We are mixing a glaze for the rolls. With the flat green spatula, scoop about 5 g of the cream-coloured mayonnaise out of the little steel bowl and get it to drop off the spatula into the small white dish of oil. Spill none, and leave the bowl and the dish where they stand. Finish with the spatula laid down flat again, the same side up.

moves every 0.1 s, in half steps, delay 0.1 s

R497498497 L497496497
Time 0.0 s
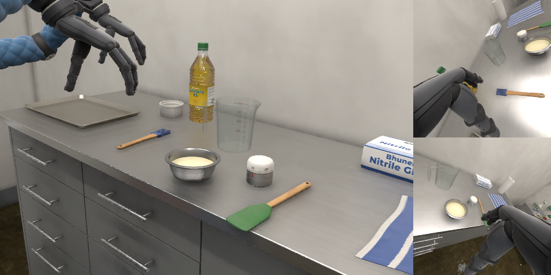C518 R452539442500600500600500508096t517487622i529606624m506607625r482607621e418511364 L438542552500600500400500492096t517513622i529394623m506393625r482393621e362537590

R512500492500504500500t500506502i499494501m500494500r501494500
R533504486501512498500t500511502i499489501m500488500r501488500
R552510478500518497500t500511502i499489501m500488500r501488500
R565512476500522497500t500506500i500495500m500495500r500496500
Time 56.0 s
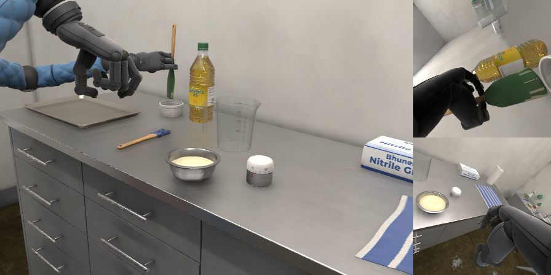C518 R460541422500600500600500494019t517522608i526571609m506544575r487540566e419527355 L471553610571515569430529565003t518469607i525443608m506455563r486457556e344564589

L459492453481498526500
L459500453478498526500
L459504453477498528500
L460510451477498528500
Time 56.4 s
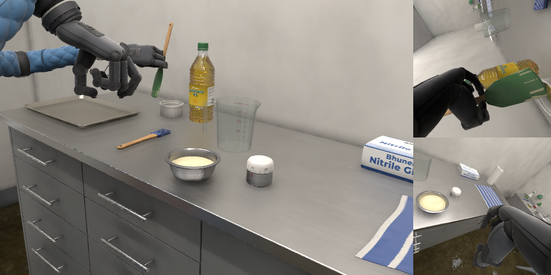C518 R460541422500600500600500494019t517522608i526571609m506544575r487540566e419527355 L463552600564536567424524560003t518468607i525443608m506455563r486457556e338552593

L461512450477498528500
L463516448475496526500
L464518449475496526500
L467520449475498526500
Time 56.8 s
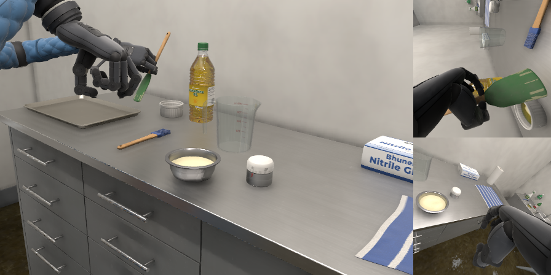C518 R460541422500600500600500494019t517522608i526571609m506544575r487540566e419527355 L455557588553560560418518555003t518468607i525443608m506455563r486457556e337544593

L468522447475498526500
L468524447475498526500
L471528444475498526500
L474530444475498526500
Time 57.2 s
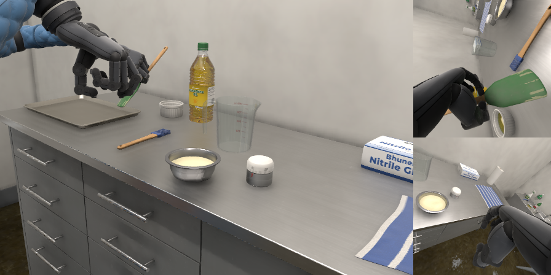C518 R460540422500600500600500494019t517522608i526571609m506544575r487540566e419527355 L448563577537580547414510550003t518468607i525443608m506455563r486457556e337530593

L475532443475498526500
L476534441474498525500
L478538442474498525500
L481544445475498524500
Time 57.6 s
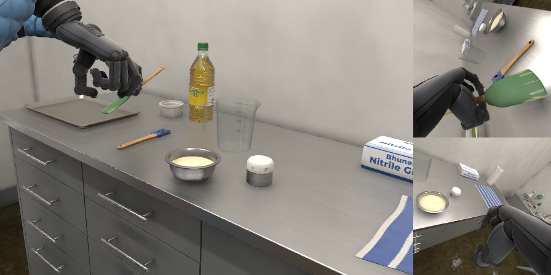C518 R460541422500600500600500494019t517522608i526571609m506544575r487540566e419527355 L442572564519593531412502547003t518468607i525443608m506455563r486457556e341518591

L483554452476498522500
L487562463478498520500
L492570478482498519500
L495570491486500514500
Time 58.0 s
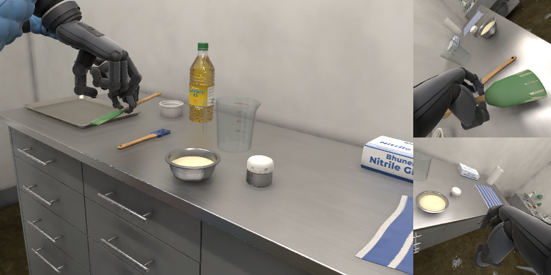C518 R460541422500600500600500494019t517522608i526571609m506544575r487540566e419527355 L439584553502599514411495546003t518468607i525443608m506455563r486457556e349515589

L497558497489500509500t501491495i499506498
L497542500493500505500
L498526499495500503500
L498512499
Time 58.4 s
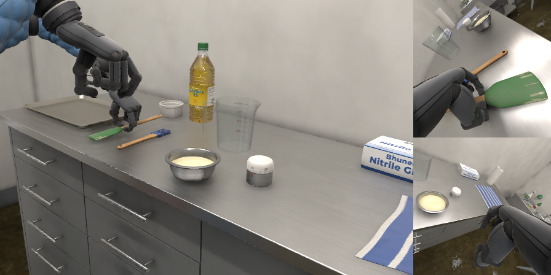C518 R460541422500600500600500494019t517522608i526571609m506544575r487540566e419527355 L438598551493600506412491546003t517468607i525442609m506455563r486457556e355517588

hold
hold
L497500497t502495499i500505498
Lt500499500i500501500
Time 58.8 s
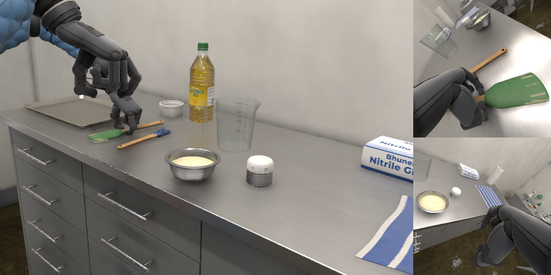C518 R460540422500600500600500494019t517522608i526571609m506544575r487540566e419527355 L438600551492600504412491546002t516467606i525442609m506455563r486457556e356518588

Lt500501500i500499500
Lt500501499i500498500
Lt500501499i500497500
Lt500502500i500496501
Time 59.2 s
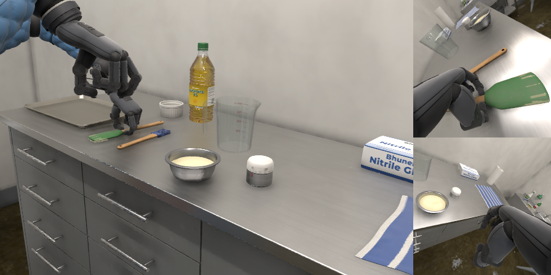C518 R460541422500600500600500494019t517522608i526571609m506544575r487540566e419527355 L438600551492600504412491546005t516469607i525442608m506455563r486457556e356518588

Lt501508502i501489501m500501503r500501503
Lt501511502i501485501m500502507r500502506
L497498500t501508502i501484501m500501508r500502507
Lt501502500i501488501m500501507r500502506
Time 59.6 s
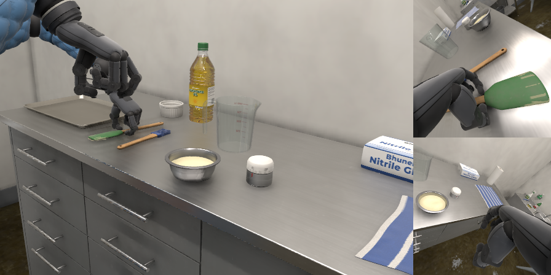C518 R460541422500600500600500494019t517522608i526571609m506544575r487540566e419527355 L438600551492600504412491546015t517476608i526435608m506456566r487458559e356518588

L498496499i501492501m500500505r500501505
L498488499
L498472499m500499502
L497448497i500503501
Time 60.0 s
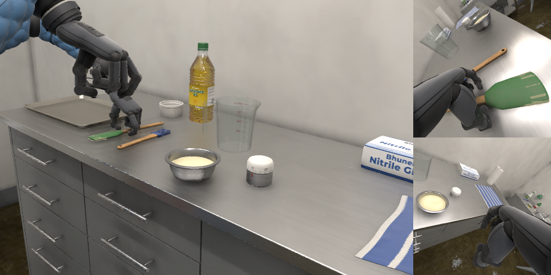C518 R460541422500600500600500494019t517522608i526571609m506544575r487540566e419527355 L438599551492600504412491546022t517478608i527423609m506457574r487460566e356518588

L495428496i500506500
L493416496
L488412495i500504500
L485420493i500502500
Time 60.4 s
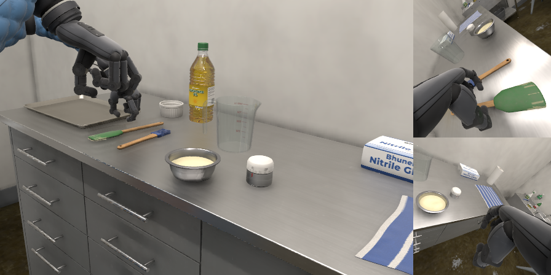C518 R460540422500600500600500494019t517522608i526571609m506544575r487540566e419527355 L438585551493600504412491546020t517478608i526427609m506456575r487460566e351516589

L485438493
L490468497
L496490499
hold
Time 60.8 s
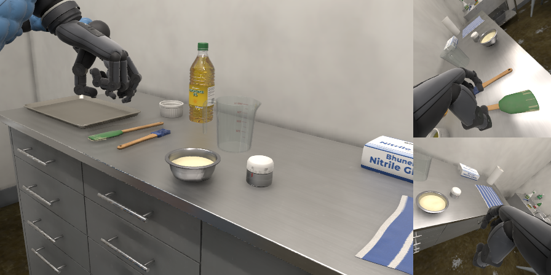C518 R460540422500600500600500494019t517522608i526571609m506544575r487540566e419527355 L435573550493600505412491546019t517478608i526429609m506456575r487460566e347514589

hold
hold
hold
hold
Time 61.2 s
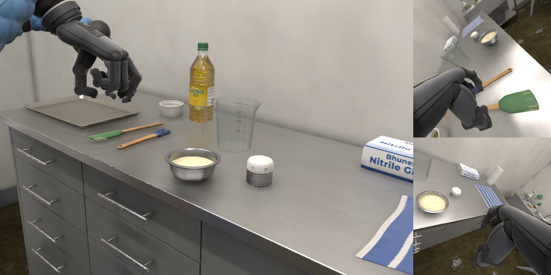C518 R460541422500600500600500494019t517522608i526571609m506544575r487540566e419527355 L435573550492600505412491546019t517478608i526429609m506456575r487460566e347514589

hold
hold
hold
hold
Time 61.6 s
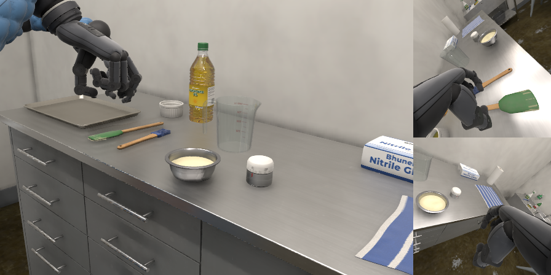C518 R460541422500600500600500494019t517522608i526571609m506544575r487540566e419527355 L435573550492600505412491546019t517478608i526429609m506456575r487460566e347514589

hold
hold
hold
hold
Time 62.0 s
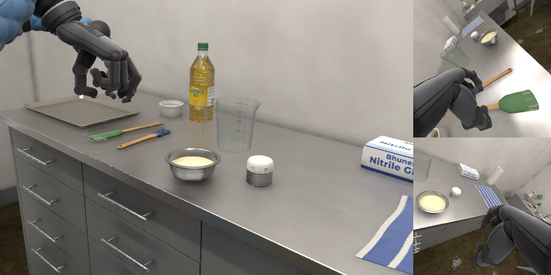C518 R460541422500600500600500494019t517522608i526571609m506544575r487540566e419527355 L435573550492600505412491546019t517478608i526429609m506456575r487460566e347514589

hold
hold
hold
hold
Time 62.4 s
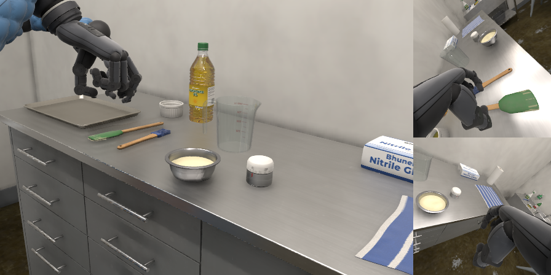C518 R460541422500600500600500494019t517522608i526571609m506544575r487540566e419527355 L435573550492600505412491546019t517478608i526429609m506456575r487460566e347514589

done
